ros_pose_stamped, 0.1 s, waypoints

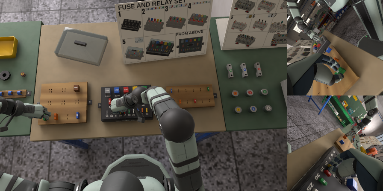R 407 32 917, 1 0 -100, -1 100 0, 0, tips 13 33 104, 19 45 105, 5 45 104, -8 36 46. L 399 377 904, 0 -4 -100, -1 100 -4, 17, tips 12 -25 104, 20 -54 106, 5 -54 105, -8 -34 55. Base. Camera 159 -68 1897, 31 -1 -95, -4 -100 -1
right_pose: {position: {x: 0.4067, y: 0.0323, z: 0.9168}, orientation: {x: -0.003, y: 1.000, z: -0.001, w: 0.004}}
right_gripper: {position: 0.0000}
right_thumb: {thumb_x: 0.0126, thumb_y: 0.0327, thumb_z: 0.1037}
right_index: {index_x: 0.0189, index_y: 0.0447, index_z: 0.1051}
right_middle: {middle_x: 0.0048, middle_y: 0.0451, middle_z: 0.1043}
right_ring: {ring_x: -0.0082, ring_y: 0.0361, ring_z: 0.0464}
left_pose: {position: {x: 0.3985, y: 0.3775, z: 0.9042}, orientation: {x: 0.003, y: -1.000, z: 0.020, w: 0.002}}
left_gripper: {position: 0.0172}
left_thumb: {thumb_x: 0.0125, thumb_y: -0.0246, thumb_z: 0.1041}
left_index: {index_x: 0.0199, index_y: -0.0543, index_z: 0.1056}
left_middle: {middle_x: 0.0054, middle_y: -0.0545, middle_z: 0.1054}
left_ring: {ring_x: -0.0084, ring_y: -0.0339, ring_z: 0.0552}
base: {forward: 0.0000, left: 0.0000, turn_left: 0.000}

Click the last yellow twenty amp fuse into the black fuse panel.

right_pose: {position: {x: 0.4068, y: 0.0291, z: 0.9086}, orientation: {x: -0.002, y: 1.000, z: -0.002, w: 0.001}}
right_thumb: {thumb_x: 0.0150, thumb_y: 0.0529, thumb_z: 0.0945}
right_index: {index_x: 0.0169, index_y: 0.0337, index_z: 0.1002}
right_middle: {middle_x: 0.0050, middle_y: 0.0365, middle_z: 0.1005}
right_ring: {ring_x: -0.0082, ring_y: 0.0352, ring_z: 0.0472}
left_pose: {position: {x: 0.3995, y: 0.3773, z: 0.9043}, orientation: {x: 0.003, y: -1.000, z: 0.020, w: 0.002}}
left_gripper: {position: 0.0171}
left_thumb: {thumb_x: 0.0125, thumb_y: -0.0244, thumb_z: 0.1042}
left_index: {index_x: 0.0200, index_y: -0.0529, index_z: 0.1046}
left_middle: {middle_x: 0.0050, middle_y: -0.0545, middle_z: 0.1055}
left_ring: {ring_x: -0.0084, ring_y: -0.0339, ring_z: 0.0553}
base: {forward: -0.0001, left: 0.0003, turn_left: 0.000}
